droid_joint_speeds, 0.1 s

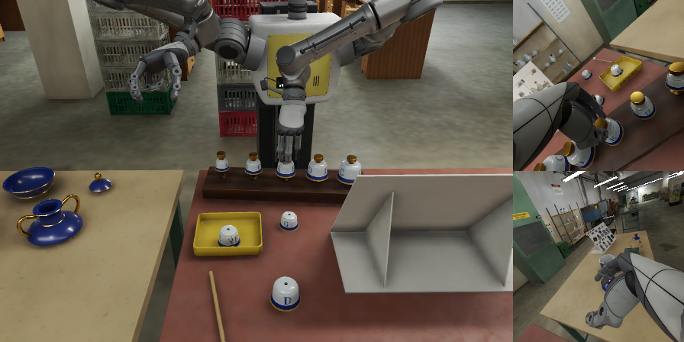R joints 143 97 -123 132 -119 95 -18, 515 -427 1183, 76 -5 -65, -6 -100 0, 63, tips 12 11 134, 26 90 135, 7 91 135, -11 44 71. L joints 117 26 -97 109 -108 65 -77, 482 -110 979, 0 1 -100, -97 23 1, 17, tips 16 -32 134, 26 -65 135, 7 -65 135, -11 -47 60. Torso joints 678. Base. Camera 1397 -293 1505, -84 9 -53, 12 99 -1

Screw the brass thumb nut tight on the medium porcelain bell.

[0.00, 0.01, 0.00, 0.00, 0.00, 0.00, -0.01, 0.39, 0.000, 0.000, 0.000, 0.000, 0.000, 0.000, 0.000, 0.000, 0.000, 0.000, 0.000, 0.000, -0.23, 0.45, -0.08, -0.02, 0.19, -1.30, -2.19, 0.98, 0.000, 0.000, 0.000, 0.000, 0.000, 0.000, 0.000, 0.000, 0.000, 0.000, 0.000, 0.000, 0.000, 0.000, 0.000, 0.00]
